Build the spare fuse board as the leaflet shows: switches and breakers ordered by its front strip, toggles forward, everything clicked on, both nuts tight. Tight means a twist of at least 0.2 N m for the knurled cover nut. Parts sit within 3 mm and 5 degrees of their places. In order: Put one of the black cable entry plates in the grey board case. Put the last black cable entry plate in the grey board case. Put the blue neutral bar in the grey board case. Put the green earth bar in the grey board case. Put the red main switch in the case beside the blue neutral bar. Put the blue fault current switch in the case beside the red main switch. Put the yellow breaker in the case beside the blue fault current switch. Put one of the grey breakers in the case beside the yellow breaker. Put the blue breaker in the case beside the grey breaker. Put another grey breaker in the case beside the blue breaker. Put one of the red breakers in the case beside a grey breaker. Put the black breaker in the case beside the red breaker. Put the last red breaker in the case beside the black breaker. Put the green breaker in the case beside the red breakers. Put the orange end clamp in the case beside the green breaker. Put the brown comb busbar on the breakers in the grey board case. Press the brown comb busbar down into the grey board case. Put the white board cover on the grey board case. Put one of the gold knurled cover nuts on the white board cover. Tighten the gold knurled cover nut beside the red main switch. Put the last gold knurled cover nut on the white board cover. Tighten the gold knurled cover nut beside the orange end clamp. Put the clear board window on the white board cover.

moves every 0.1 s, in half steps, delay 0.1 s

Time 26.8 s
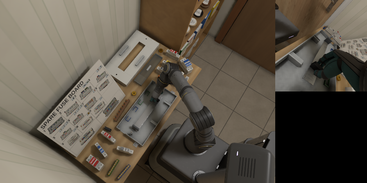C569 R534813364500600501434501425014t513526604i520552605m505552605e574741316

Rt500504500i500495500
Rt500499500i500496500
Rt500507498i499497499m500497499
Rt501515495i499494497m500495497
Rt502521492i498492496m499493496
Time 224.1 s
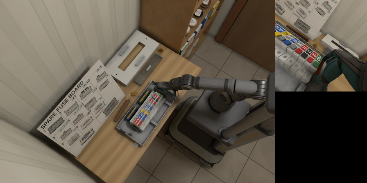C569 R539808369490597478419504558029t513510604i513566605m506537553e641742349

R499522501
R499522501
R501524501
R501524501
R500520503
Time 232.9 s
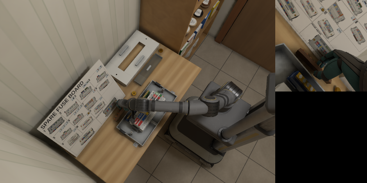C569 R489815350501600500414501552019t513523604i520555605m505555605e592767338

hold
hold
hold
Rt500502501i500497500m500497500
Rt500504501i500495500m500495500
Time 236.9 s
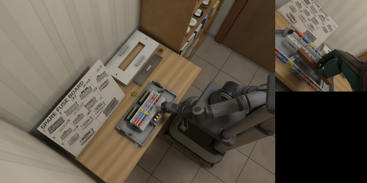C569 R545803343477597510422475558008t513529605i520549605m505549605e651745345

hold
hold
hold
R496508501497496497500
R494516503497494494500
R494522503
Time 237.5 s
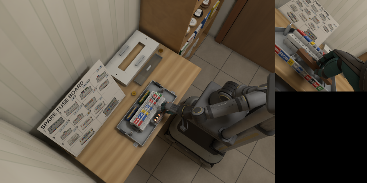C569 R545804343478597510421476557008t513529605i520549605m505549605e651745345

R496520504
R497516503
R500512503
R503508506
R504506507501500499500
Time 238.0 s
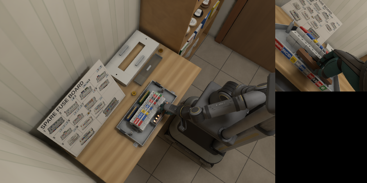C569 R544808343479597509420478556008t513529605i520549605m505549605e649744345

R501504507504500496500
R498504504506500492500
R497504503503500489500
R497504503499500487500
R497502503499500490500
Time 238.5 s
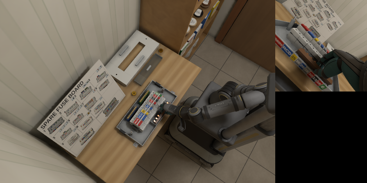C569 R544809344483598511419480555008t513529605i520549605m505549605e647744345

hold
hold
hold
hold
Rt500506498i499497499m500497499
Rt500501500i500499500m500499500
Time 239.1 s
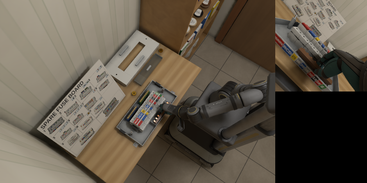C569 R544809344487599511418483555008t513529605i520549605m505549605e645743347

Rt500499500i500501500m500501500
Rt500498500i500502500m500502500
Rt500498500i500503500m500502500
Rt500497500i500503500m500503500
Rt500496500i500504500m500505500
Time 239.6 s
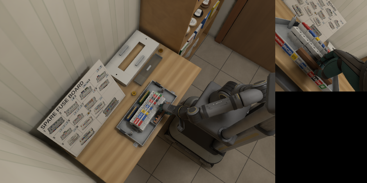C569 R544810344487599511418483555013t513526605i520552605m505551606e645743347

hold
hold
Rm500503500
R500488503500496500500m500504500
R500470503499488499500
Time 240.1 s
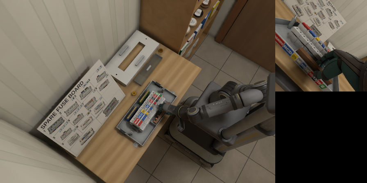C569 R544809344487599511418483555019t513523605i520555605m505553605e645743347

R500458503499470496500
R500462503497448494500m501502500
R504472502498430491500m500499500
R507480502499418490500
R510486499500414492500
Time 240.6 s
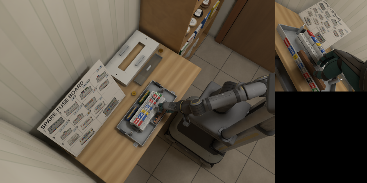C569 R545803343488599506406487530021t513523605i520555605m505557605e649742353

R511492498502414490500
R513496496503414492500
R514502498503414492500
R513506499505412490500
R510510499506412492500
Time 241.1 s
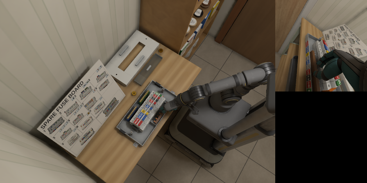C569 R548802342492600502404493473020t513523605i520555605m505556605e650740368

R507512499507412493500
R504516499506412495500
R503524500504424496500
R500538500504444499500
R500540503503466500500
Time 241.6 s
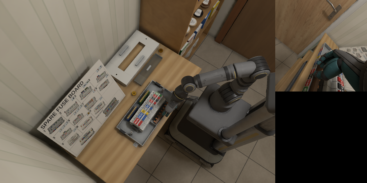C569 R549805342496600503433500426020t513523605i520555605m505556605e642739374

R500530503
hold
hold
hold
hold
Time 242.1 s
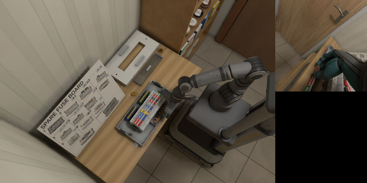C569 R549810342496600503441500419020t513523605i520555605m505556605e638739373

R494500505
R487502509
R482502513
R481500515
R481500515
R481500515
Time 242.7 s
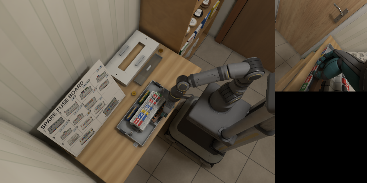C569 R547810343496600503441500419020t513523605i520555605m505556605e636738372

R479500516t499500500
R482500516
R491500508
R503500500
R506498497500500500500
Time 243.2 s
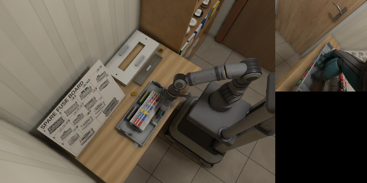C569 R544810345496600503441500419020t513523605i520555605m505556605e633739371

hold
hold
hold
R501470501t500498500i500503500m500503500
R500438503t500492500i500509500m500508500
R497402508499508501500t500491500i500509500m500509500
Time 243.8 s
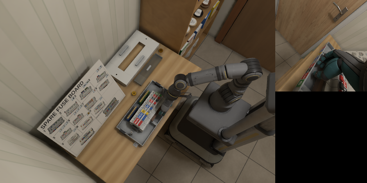C569 R544810345496600504441500419021t513523605i520556605m505556605e633738372

R492386521497520500500i500507500
R481398553494538503500
R468422586493556504500
R458454614490566507500
R452474628491572508500
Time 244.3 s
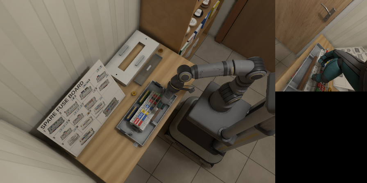C569 R542791351495600502429498429038t512514605i520565605m505565605e638739373

R449488634493574510500
R449494634494576511500
R449498634494576511500
R447500635495576513500
R447500635497574511500
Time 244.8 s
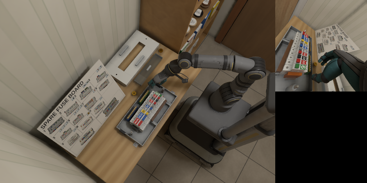C569 R532788376490599500404490472039t512514605i520565605m505565605e638739373

R447500635498574513500
R447502635499574514500
R449508634501576513500
R449520631502576514500
R451536621504572513500
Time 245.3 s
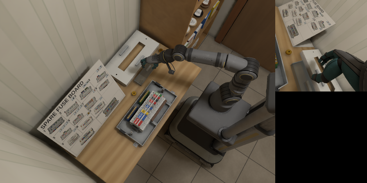C569 R522788402483598505404483522039t512514605i520565605m505565605e629739372

R462560592505558512500
R475578558504542507500
R487566528
hold
R498518504501504501500
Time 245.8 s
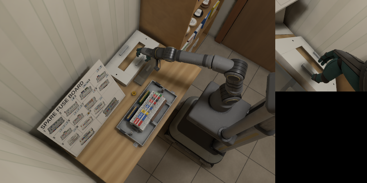C569 R515800420481597513420477556039t512514605i520565605m505565605e617741372

hold
hold
hold
hold
hold
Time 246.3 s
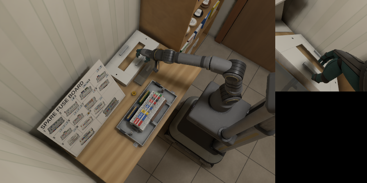C569 R515801420480597514421476557039t512514605i520565605m505565605e616741372

hold
R500522503
R497544503
R497560503
R499558501
R501542501
R501522501
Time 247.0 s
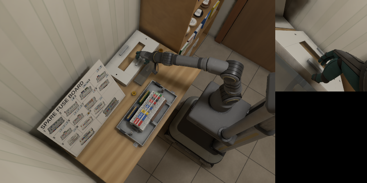C569 R515808420480597514421476557039t512514605i520565605m505565605e613742371

hold
hold
hold
Rt500504500i500497500m500497500
Rt500507500i500495500m500495500
hold
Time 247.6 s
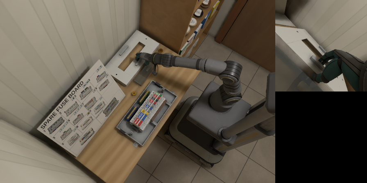C569 R515811420480597514421476557036t513515605i520564605m505564605e612743371

Rt500502500i500495500m500495500
Rt500505499i500498500m500498500
Rt501514497i499494499m500494498
Rt502523494i499491498m500491497
Rt502524492i499489497m500490496
R500494503t502525492i499488497m500488496
R499468501
R499434501t502523493
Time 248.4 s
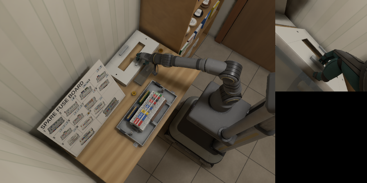C569 R515811420481597514421476557028t513520604i520561605m506561605e612743371

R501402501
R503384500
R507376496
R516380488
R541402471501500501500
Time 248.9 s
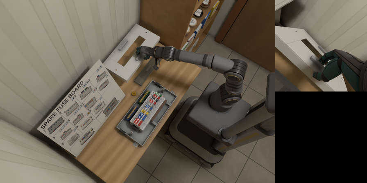C569 R515792420481597514421476557029t512520604i520561605m506561605e618741372

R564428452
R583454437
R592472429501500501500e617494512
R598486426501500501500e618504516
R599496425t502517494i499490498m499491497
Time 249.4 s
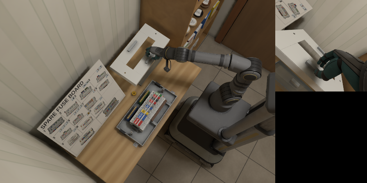C569 R528780409480597514421475557006t514534601i519552604m505553603e634738372

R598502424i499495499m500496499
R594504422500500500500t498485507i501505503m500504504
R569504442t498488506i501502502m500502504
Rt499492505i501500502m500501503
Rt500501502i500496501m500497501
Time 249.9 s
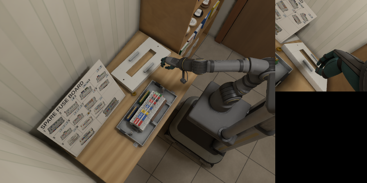C569 R545780395478596515422474556008t513531604i520552605m505551605e655742374

R503502497i500495500m500495500
Rt500505500i500494500m500495500
R499500501t500502500m500499500
R484514512499502499500t500492500i500506500m500507500
R465532527497506497500t500485500i500513500m500513500
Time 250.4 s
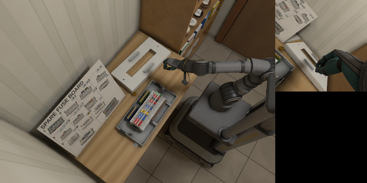C569 R546780394479597515421474556000t513535605i520545606m505546605e657742374

R439554543496510493500t500481500i500519500m500517500
R420572555493514490500t500481500i500518500m500517500
R413580559493516490500
R414580560492516491500
R434562547495512494500
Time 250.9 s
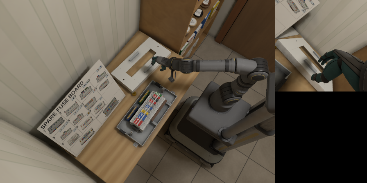C569 R534791402486598513425481563043t513512605i520567606m505568605e642739372

R459538529
hold
hold
hold
hold
hold
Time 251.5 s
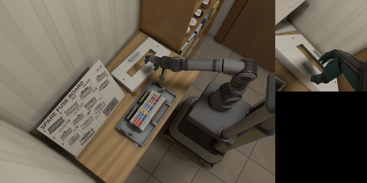C569 R527798407488599511427484566046t513510605i520568606m505569605e629739371

hold
hold
R500500500
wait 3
R500524503
R500546503499502499500
R500560503
R500558500
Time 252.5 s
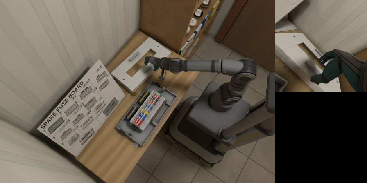C569 R527802407488599511427484567046t513510605i520568606m505569605e628739371

R501542501
hold
hold
hold
hold
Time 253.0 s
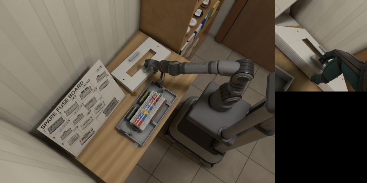C569 R527808407489599511428484567046t513510605i520568606m505569605e626739371

Rt500503500i500497500m500497500
Rt500505500i500495500m500495500
Rm500495500
Rt500505500i500494500m500495500
Rt500505500i500493500m500495500
Rt500505500i500493500m500495500
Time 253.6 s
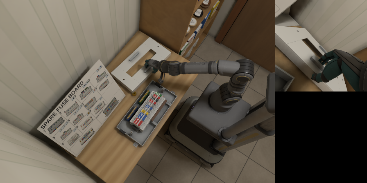C569 R527808407489599511428484567035t513515605i520562606m505563605e626739371

Rt500502500i500493500m500495500
Rt500500499i500498499m500495500
Rt500508498i499495498m500498499
Rt501518496i499492498m500496498
Rt502526493i499488497m500492496
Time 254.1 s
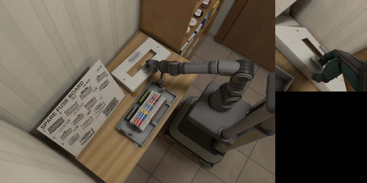C569 R527808407489599511428484567030t513515605i520558605m505559605e626739371

Rt502526492m500490496
R499498501t502525493i498486496
R499486501503500503500t502524493
R500472500503500506500
R500458500505500509500
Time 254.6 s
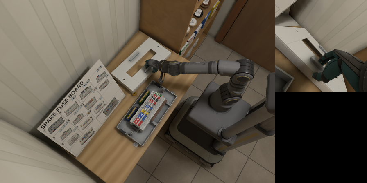C569 R527808407488599511428484567028t513518604i520558606m506559605e626739371

R501450501505500509500
R501448501508500509500
R501450501507500507500
R500464500505500506500
R500478500
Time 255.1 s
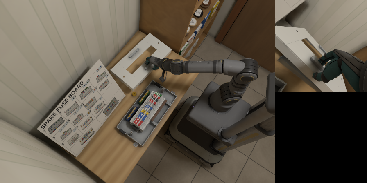C569 R527799407483597515429478567028t512518604i520558606m506559605e630739371

hold
hold
hold
hold
R501476501
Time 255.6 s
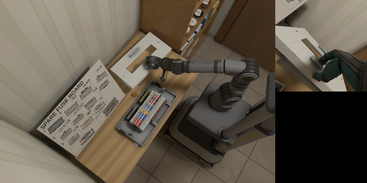C569 R527797407483597516429477566028t512518604i520558606m506559605e631739371

R501454501501498501500
R501434501
R501428499
R507430493
R516434485
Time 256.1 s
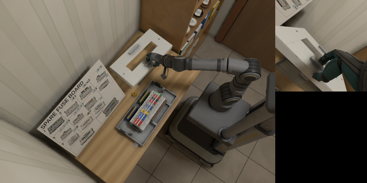C569 R527788407482597516428476566028t512518604i520558606m506559605e633739371

R529446473501498501500t504524493
R538458465
R546472458
R549480453503498500500
R550490451e553506511
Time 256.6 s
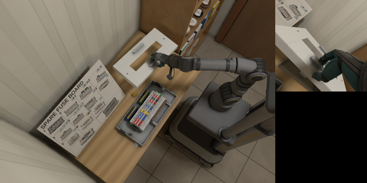C569 R534779399482597516428476565028t514518604i520558606m506559605e642739372

R550494448
R548496448500498500500
R545496445500496500500
R538498441
R532498438
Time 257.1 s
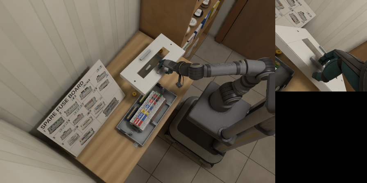C569 R543778390482597516427475563028t514518604i520558606m506559605e650740373

R524498435503498500500
R517498433
R509498430503498500500
R500498429
R495498429500496500500
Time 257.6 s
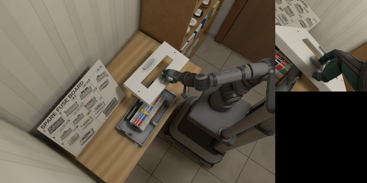C569 R547778376482597517426475562028t514518604i520558606m506559605e653741373

R487498430
R486498431
R483498431501498501500
R480498431501496501500
R480498431
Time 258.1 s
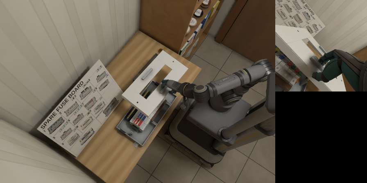C569 R544778362482597517425475561028t514518604i520558606m506559605e648740371

R480498431
R480500431501498501500
R482500433501498501500
R482502433
R482506433501496501500
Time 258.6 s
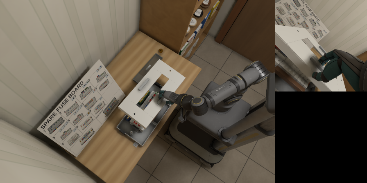C569 R540778348481597518424474560028t514518604i520558606m506559605e639739368

R482514436t501524493m499489496
R484526441
R485538451501498501500
R492550467
R495560483
